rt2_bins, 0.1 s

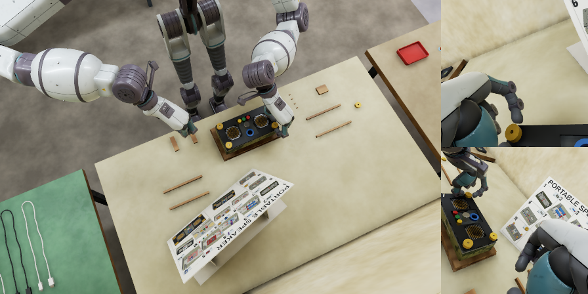R 438 -238 193, -1 0 -100, 83 55 0, 15, tips 24 34 133, 26 83 135, 9 55 92. L 534 103 73, 2 1 -100, -87 -49 -2, 6, tips 9 -39 133, 41 -76 135, 8 -54 90. Base. Camera 861 -262 1185, -29 12 -95, 41 91 -1

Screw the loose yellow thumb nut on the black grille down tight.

0 128 128 128 128 128 128 224 128 128 128 128 128 128 128 128 128 128 128 128 128 128 128 227 132 129 128 124 127 128 128 128 128 128 128 128
